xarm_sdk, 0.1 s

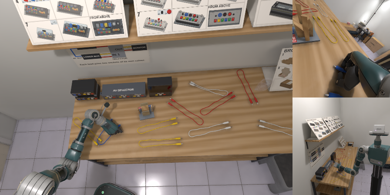R 42 -579 -2, -9 -21 -97, -93 37 1, 11, tips 17 28 106, 17 66 108, 6 43 75, -10 40 66, -21 39 60. Base. Camera -389 -351 1276, 24 -35 -91, -92 -37 -10
arm.set_servo_cartesian([42.3, -579.0, -2.2, 179.6, -13.5, -111.3])
arm.set_gripper_position(102)
arm.move_thumb(16.9, 28.0, 106.2)
arm.move_index(17.4, 65.6, 107.9)
arm.move_middle(6.4, 43.3, 74.6)
arm.move_ring(-9.7, 40.1, 65.7)
arm.move_little(-21.3, 38.8, 59.5)
base.move(0.0, 0.0, 0.0)

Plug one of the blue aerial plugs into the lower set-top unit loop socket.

arm.set_servo_cartesian([42.4, -578.4, -7.6, 179.6, -13.5, -111.3])
arm.set_gripper_position(105)
arm.move_thumb(16.9, 27.7, 106.3)
arm.move_index(17.2, 65.2, 107.5)
arm.move_middle(6.4, 43.3, 74.7)
arm.move_ring(-10.5, 40.2, 65.8)
arm.move_little(-21.2, 38.8, 59.7)
base.move(0.0, 0.1, 0.0)
